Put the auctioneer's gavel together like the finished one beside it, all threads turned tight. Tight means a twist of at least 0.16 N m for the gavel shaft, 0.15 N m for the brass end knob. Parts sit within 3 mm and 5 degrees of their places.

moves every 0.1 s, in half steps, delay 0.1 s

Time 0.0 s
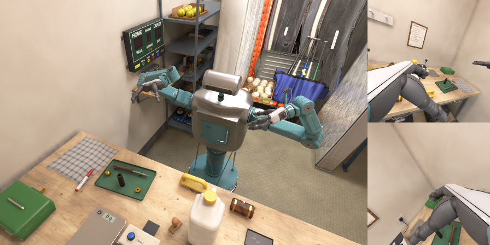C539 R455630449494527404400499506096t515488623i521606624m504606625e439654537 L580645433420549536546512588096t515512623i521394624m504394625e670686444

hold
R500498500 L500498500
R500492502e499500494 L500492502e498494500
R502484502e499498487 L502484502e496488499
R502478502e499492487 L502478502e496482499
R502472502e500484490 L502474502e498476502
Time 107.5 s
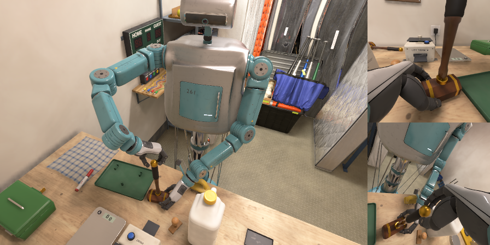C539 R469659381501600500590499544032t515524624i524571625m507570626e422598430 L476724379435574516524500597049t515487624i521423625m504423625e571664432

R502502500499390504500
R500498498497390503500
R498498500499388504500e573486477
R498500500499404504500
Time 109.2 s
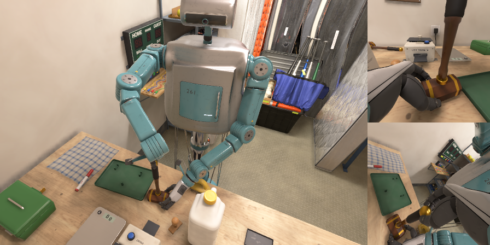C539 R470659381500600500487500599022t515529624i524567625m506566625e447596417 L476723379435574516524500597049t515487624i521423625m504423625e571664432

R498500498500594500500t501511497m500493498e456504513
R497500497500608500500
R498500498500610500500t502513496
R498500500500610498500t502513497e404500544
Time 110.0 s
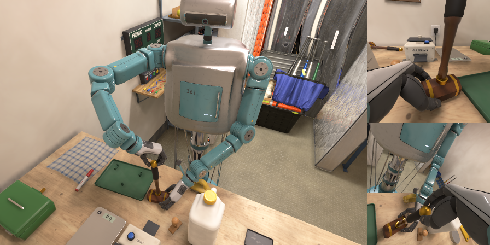C539 R469660381499600500598501518022t514529624i524566625m506565625e418596432 L476723379435574516524500597049t515487624i521423625m504422625e571664432

R498500502498602500500t501509498i499495499e447458554
R498500502498582500500t501508498m500496498
R500500500498564500500t501507499i500496499e492442517
R500502500498558500500t501506499m500497499e509428504
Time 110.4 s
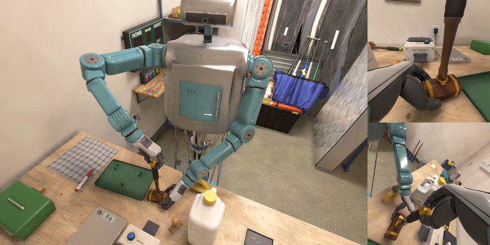C539 R469660381499600501587501452022t514529624i524567625m506565625e407588444 L476723379435574516524500597049t515487624i521423625m504422625e570663432

R498500500500556500500t501505499
R500500502500550498500e517448498
R501502504500546498500e499492504
R500500502500546500500t501505499i499497499m500498499e484528509
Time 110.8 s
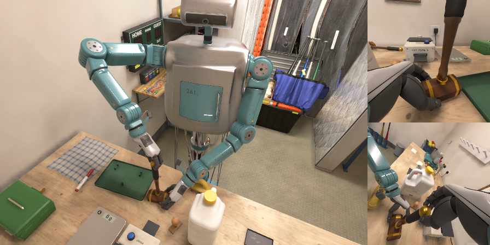C539 R469660381500600500563500422022t514528624i524566625m506565625e410574444 L476723379435574516524500597049t515487624i521423625m504422625e571664432

R498500498500546500500e480548508
R498502498500562500500e485558501
R498500500500586500500
R498500498500602500500t502507498i499496499
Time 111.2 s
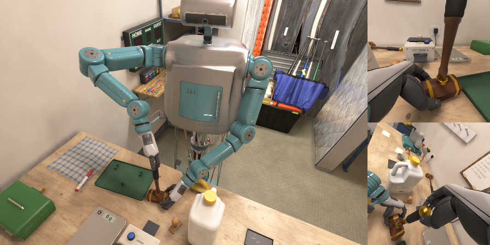C539 R469660382500600501525501403022t514528624i524566625m506565625e407583445 L476723379435574516524500597049t515487624i521423625m504422625e571664432

R500500498500608500500m500497499e556520441
R502500498500612502500t502507498i499495499
R502500500500612502500t502508498i499494499m500496499e580508434
R502500500500610500500t502510498e583506440
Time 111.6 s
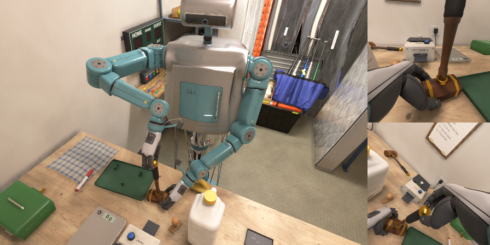C539 R469660382500600500447501415021t514529624i524566625m506564625e416589434 L476723379435574516524500597049t515487624i521423625m504422625e571665432

R500500500500610502500
R502500500502612502500t502509498e581498456
R502500500502612500500t502508498i499496499m500498500e580484464
R500500498500612500500t502507499m500499500e568492472
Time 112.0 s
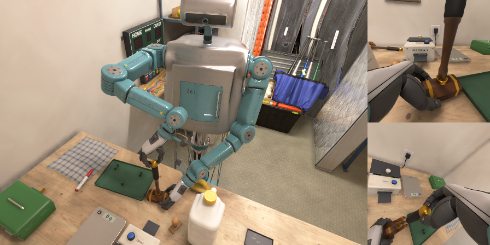C539 R469660382500600500402500482021t514529624i524566625m507564625e433590423 L476723379435574516524500597049t515487624i521423625m504422625e571664432

R500500500500610500500t502506499i499497499e558496478
R500500500500584500500t501503500i500498500m500499500e545492489
R500500498500540500500t500501500i501500500m500500499
R498500498500510500500t500499500i500501500m500501500
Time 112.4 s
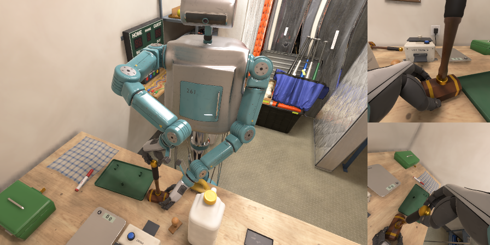C539 R470660382500600500411500545022t514528624i523566625m507564626e446588418 L476723379435574516524500597049t515487624i521423625m504422625e570663432

Ri500502500m500502500
Rt501498499i499503500m500503500
Rt501498500i500503500m500503500
R500500500t501497500m500503500
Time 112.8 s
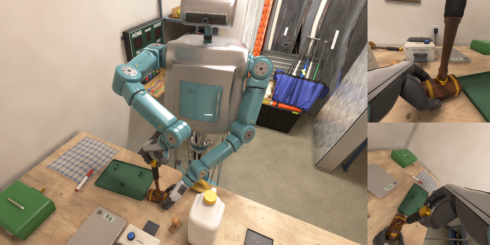C539 R469660381500600500413500549027t514526624i524569626m507567625e446588418 L476723379435574516524500597049t515487624i521423625m504422625e570663432

hold
Rm500502500
hold
R500500500500476500500
R498500500500432500500
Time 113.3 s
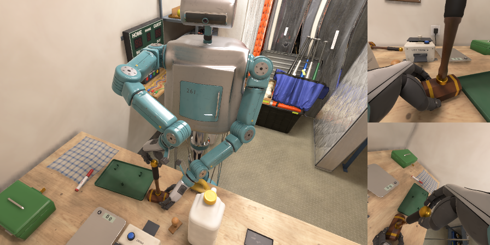C539 R470660382500600500412500547031t515523624i524570626m507570625e446588418 L476723379435574516524500597049t515487624i521423625m504422625e571663432

R498500500500402500500e464466515
R498500502500392500500
R498500500500390500500e449460526
R498500500500390500500
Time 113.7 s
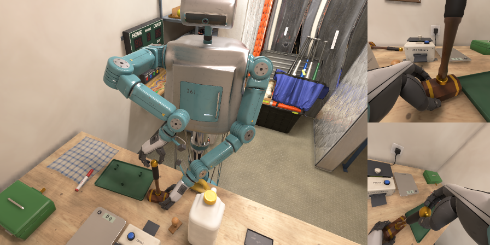C539 R469660382500600500403500477032t515523624i524570626m507570625e439582421 L476723379435574516524500597049t515487624i521423625m504422625e571664432

R500500500500390500500
R500502500500390500500e426476547
R498502500500390500500
R498500500502392498500e419500562
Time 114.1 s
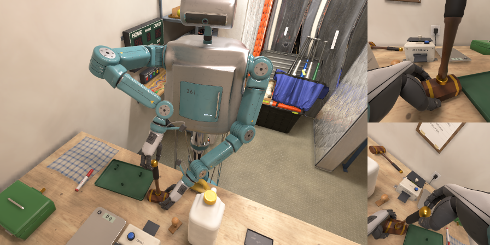C539 R469660381500600500451500413032t515523624i524570626m507570625e426576429 L476723379435574516524500597049t515487624i521423625m504422625e571664432

R498500500500392498500
R497500497500390500500
R497500495500410500500 Lt502464491i499524494
R499498494498444498500
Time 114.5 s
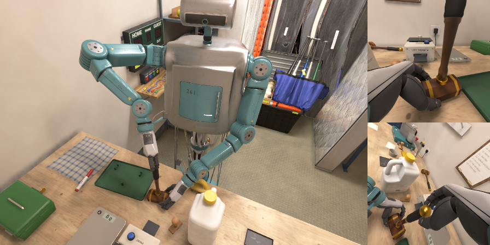C539 R469660382499600500530501404032t515523624i524570626m507570625e412575442 L476723379435574516524500597049t515487624i521423625m504422625e571664432

R501500496500468498500
R500500498500476500500e523470491
R498500500500476500500
R500500500502476500500e531464488
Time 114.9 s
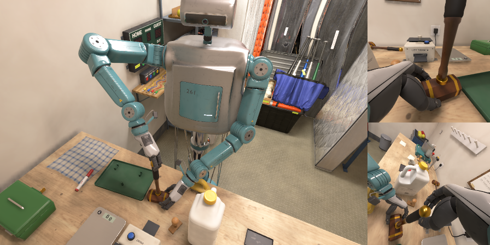C539 R469660381500600500554500416032t515523624i524570626m507570625e414569442 L476723379435574516524500597049t515487624i521423625m504422625e571664432

R499500496500476500500e518484492
R499500496500476500500
R500500498500476500500
R502502500500464500500
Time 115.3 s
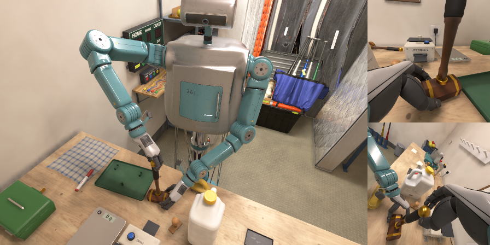C539 R469660381500600500566500425032t515523624i524570626m507570625e417566441 L476723379435574516524500597049t515487624i521423625m504422625e571664432

R500502500500448500500e447610519
R498500500500438500500e465612511
R496500499500428500500
R498500498500412500500
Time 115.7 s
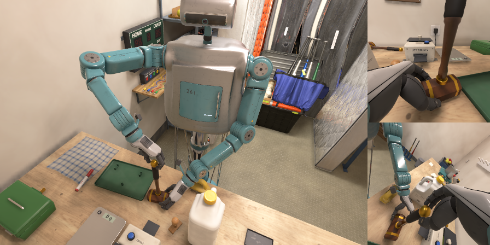C539 R469660381500600501591501458032t515523624i524570626m507570625e407587444 L476723379435574516524500597049t515487624i521423625m504422625e571664432

R502500498500396500500
R504500501500390500500
R502500500498388500500
R502500500498388500500e592506436
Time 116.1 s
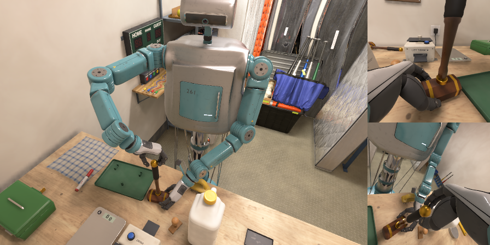C539 R469660381500600500595499532032t515523624i524570626m507570625e416598434 L476723379435574516524500597049t515487624i521423625m504422625e571664432

R502500498500388502500e604490439
R500500498499388504500
R500500500499388504500e592490463
R500500500499388504500
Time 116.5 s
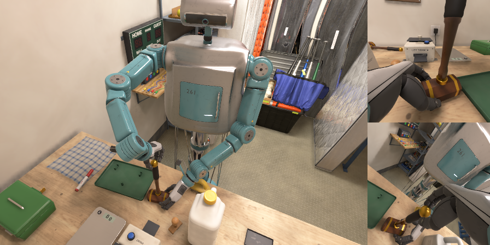C539 R470660381502600500540499592032t515523624i524570626m507570625e436598421 L476723379435574516524500597049t515487624i521423625m504422625e571664432

R498498498497402503500
R498498498497444503500
hold
R496500499500498502500
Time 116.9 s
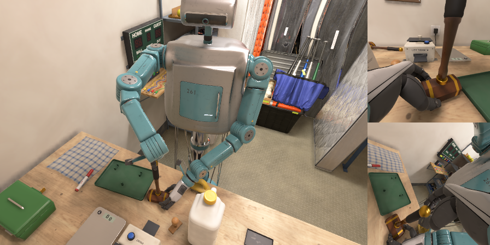C539 R470660381501600500486500599032t515523624i524570626m507570625e447597417 L476723379435574516524500597049t515487624i521423625m504422625e571664432

hold
hold
Rt500505500i500496500m500496500
Rt501506499i500497499m500497499
Rt500501500i500499500m500499500
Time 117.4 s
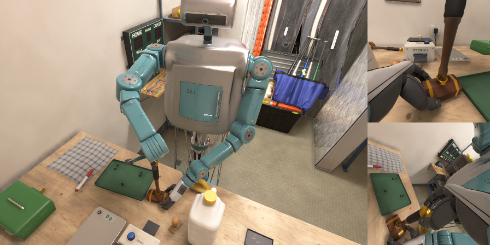C539 R469660381500600500486500599028t515525624i524569626m507568625e447597417 L476723379435574516524500597049t515487624i521423625m504422625e571664432

Rt500501500i500499500m500499500
Rt501510498i499495499m500495499
Rt502521494i499490497m499490496
Rt502524492i499488497m499489496
Rt502520493i499490497m499490496
R500500500500512500500t502518494m500491497
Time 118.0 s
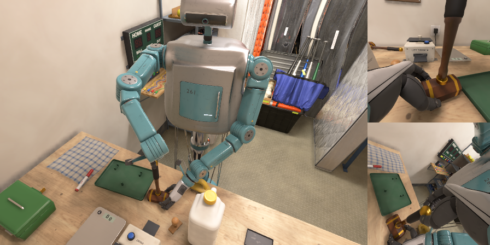C539 R470660381500600500486500599021t514530624i524566625m506566625e447597417 L476723379435574516524500597049t515487624i521423625m504422625e571664432

R500500500500554500500t503516495i498491498e481504504
R498500498500592500500t502515496i499492498m500493498
R497500497500608500500t502514496i499493498e434504520
R498500500500610500500t502512497m500494498
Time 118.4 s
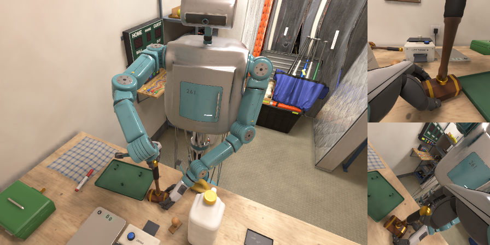C539 R469660381500600500532500595021t515529624i524566625m506566625e443598419 L476723379435574516524500597049t515487624i521423625m504422625e571664432

R498500500500610500500t502511497i499494499
R498500500498612500500i499495499m500495498e400494556
R498502500498612500500t501510497
R498502500500610498500t501510498e416480565
